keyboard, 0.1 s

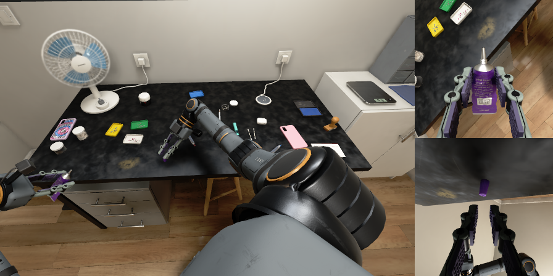R -177 607 462, -58 63 -52, 75 16 -64, 19. L -443 501 275, 25 73 63, 70 31 -64, 34. Camera 1415, 0 74 67, 100 0 0

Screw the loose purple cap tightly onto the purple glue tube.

R> a1 s4 i6 q7 j1 z17 L> x4
